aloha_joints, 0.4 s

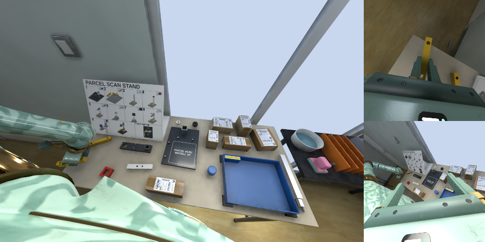R joints 40 75 2 133 -79 75 -14, 358 -204 468, 33 83 -45, 81 -50 -32, 110. L joints 3 99 -53 123 80 -90 15, 144 558 68, -36 48 -80, 83 55 -4, 15. Torso joints 360. Base. Head 22 49. Camera 130 30 593, 60 25 -76, 38 -92 0
[0.048, 1.736, -0.927, 2.143, 1.405, -1.570, 0.270, 0.14, 0.692, 1.301, 0.037, 2.318, -1.378, 1.310, -0.244, 1.00, 0.360, 0.000, 0.000, 0.000, 0.391, 0.864]

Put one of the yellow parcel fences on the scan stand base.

[0.084, 1.909, -0.976, 2.260, 1.272, -1.344, -0.026, 0.01, 0.691, 1.301, 0.039, 2.318, -1.377, 1.311, -0.244, 1.00, 0.360, 0.000, 0.000, 0.000, 0.389, 0.862]
